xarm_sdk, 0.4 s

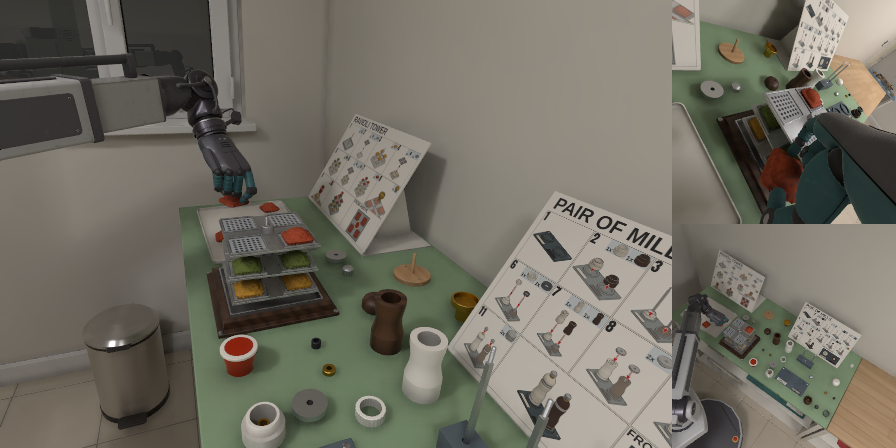R 470 404 150, -7 2 -100, 70 -71 -7, 18, tips 16 21 106, 17 75 105, 7 33 70, -8 29 65, -17 31 57. Base. Camera 633 -399 452, 6 92 -40, 100 -4 4
arm.set_servo_cartesian([469.8, 403.7, 150.4, -176.2, 2.0, 45.1])
arm.set_gripper_position(163)
arm.move_thumb(16.2, 21.1, 105.9)
arm.move_index(17.4, 75.4, 104.8)
arm.move_middle(6.6, 32.5, 69.6)
arm.move_ring(-7.6, 29.0, 64.5)
arm.move_little(-17.0, 30.8, 56.8)
base.move(0.0, 0.0, 0.0)

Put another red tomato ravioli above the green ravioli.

arm.set_servo_cartesian([490.6, 334.6, 171.3, -177.5, 1.8, 21.6])
arm.set_gripper_position(22)
arm.move_thumb(17.2, 31.8, 102.6)
arm.move_index(18.3, 65.6, 101.7)
arm.move_middle(6.6, 32.3, 70.0)
arm.move_ring(-7.8, 29.2, 63.4)
arm.move_little(-16.4, 30.4, 58.3)
